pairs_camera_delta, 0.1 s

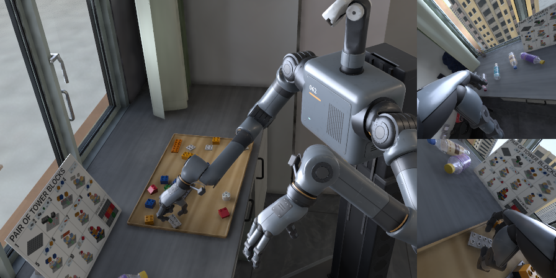R -131 288 1719, 6 82 57, -96 21 -20, 20, tips 17 21 108, 26 71 109, 6 44 75, -13 40 67. L 145 239 1065, 7 81 58, 91 -29 31, 96, tips 17 13 122, 29 -106 123, 6 -107 125, -18 -107 121. Base. Camera 1240, -7 -82 -58

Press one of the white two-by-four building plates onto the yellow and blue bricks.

R: position x=-1 y=+0 z=+0 grip=+1 thumb thumb_x=+0 thumb_y=+0 thumb_z=+0 index index_x=+0 index_y=+0 index_z=+0 middle middle_x=+0 middle_y=+0 middle_z=+0 ring ring_x=+0 ring_y=+0 ring_z=+1 | L: position x=+0 y=+0 z=+0 | base forward=+0 left=+0 turn_left=+0.0
